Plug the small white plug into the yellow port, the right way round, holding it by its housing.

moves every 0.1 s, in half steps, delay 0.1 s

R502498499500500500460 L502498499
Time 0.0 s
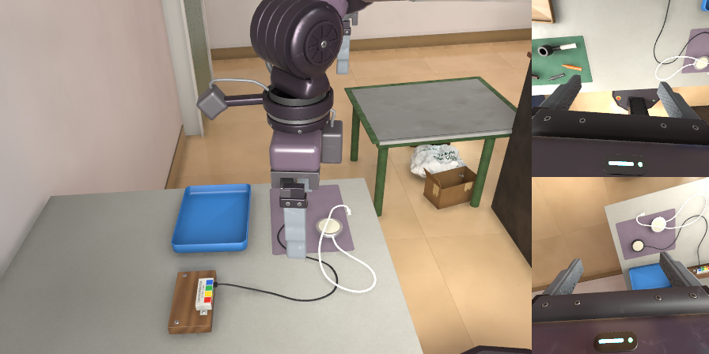C534 R533583468500600500486500401110e604508495 L506588358500600500514500599110e568511315

R506504503501490497460
R514512513503474496460
R521520523503454494500
R530528532505434488460e495502498 L504500500
R534534539508422485460e493504499
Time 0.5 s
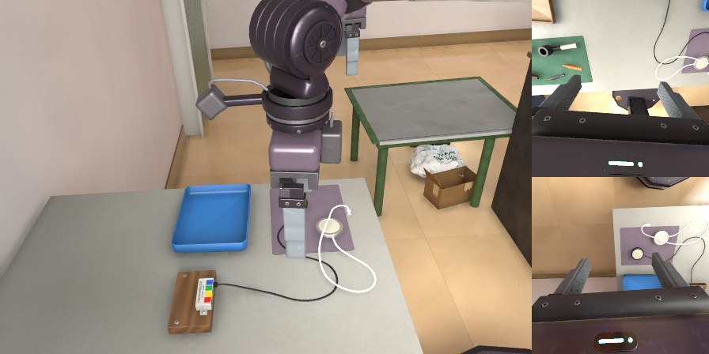C534 R537587473505600504520503402074e604508495 L506588358500600500514500599110e568511315

R534538543508418485460e495500498
R533540541508416485460e496498497 L502498499
R530538536508416485470e496500497
R526536532510416488500
R521534527515414494500
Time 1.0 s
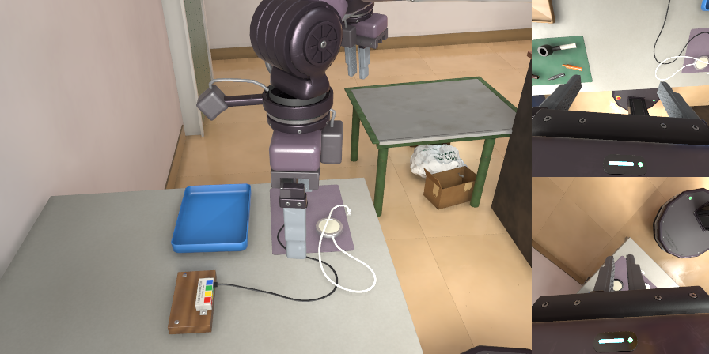C534 R544597483511598517581501441016e605508496 L506588358500600500514500599110e568511315

R516534521518414500500
R511534517518416500500e511514521
R506534512519416501500e510520528
R504536507519416501500e513512520
R500534500517416502500e515526533
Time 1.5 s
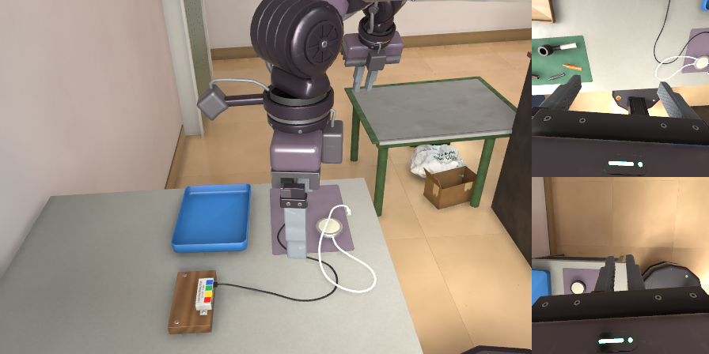C534 R547609489487592536596503528016e610509501 L506588358500600500514500599110e568511315

R499534494516416505500e522540547
R495534487514416510500e536546551
R491534482511416517500
R490532476507420517500
R491528473506428515500
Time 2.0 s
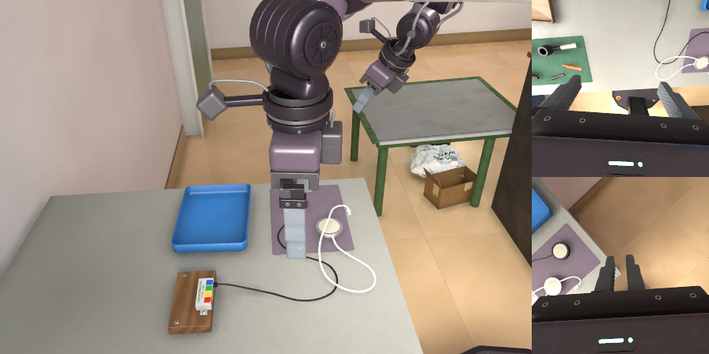C534 R545619485452585522546503589016e624525517 L506588358500600500514500599110e568511315

R491526473506434515500
R490524472505442513500e574612538
R490522467504446512500e548558514
R492520468506450511500e527502500
R491524462501442511500
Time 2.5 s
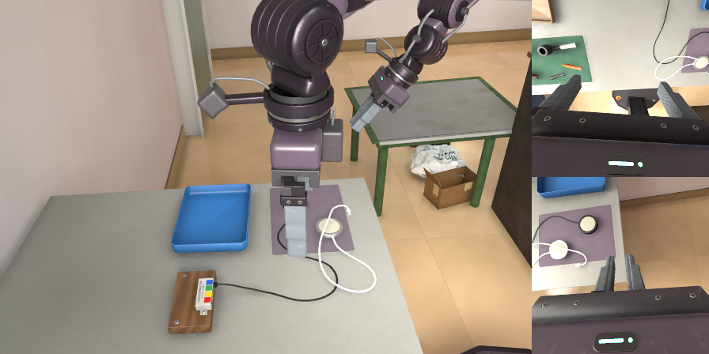C534 R542625477438579496497503600016e639545525 L506588358500600500514500599110e568512315

R489530449496426513500
R488530447492422515500
R489528449489430513500
R491526453489436510500
R495528451489430510500e479674495
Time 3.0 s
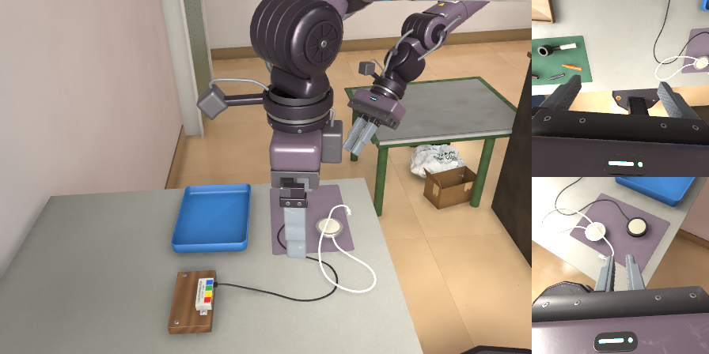C534 R538633464446569452436504577016e640553526 L506588358500600500514500599110e568511315

R497528447488420511500e442670476
R495528444487418514500
R498534449488424511500
R500540457490442507500e393544463
R499548467495462503500e414512473
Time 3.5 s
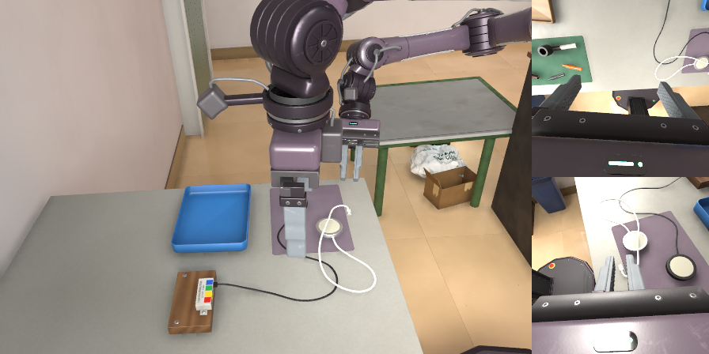C534 R536642450487557419401500516016e622591520 L506588358500600500514500599110e568511315

R502544483497476499500e437504479
R504530495498484501500e456500485
R504516500498492501500
R503504501500498500500
hold
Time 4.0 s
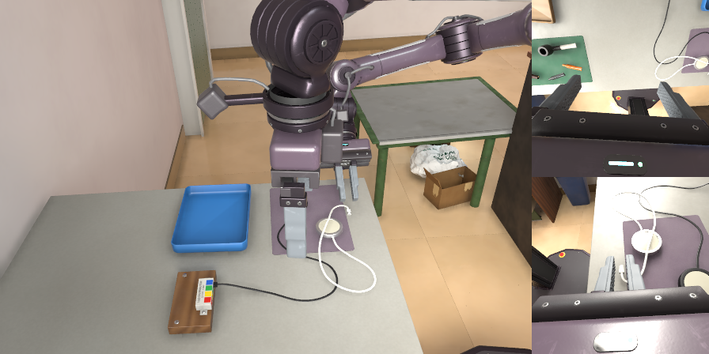C534 R536651447502554416400500498016e607593515 L506588358500600500514500599110e568511315

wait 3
R504498498
hold
R504498498
hold
hold
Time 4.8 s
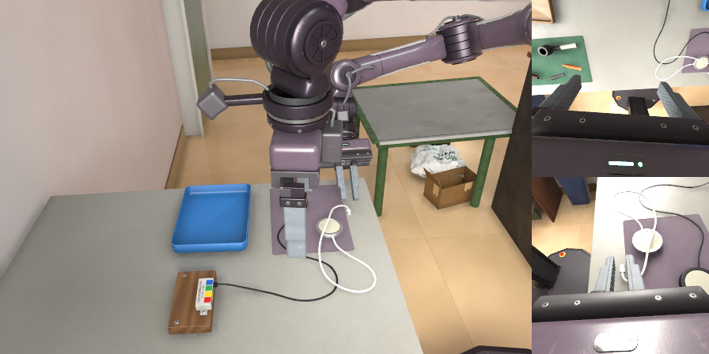C534 R536651447501554416400500498016e608593515 L506588358500600500514500599110e568511315

R502510495
R502522495e487496496
R502524495
R501516497
R504512498
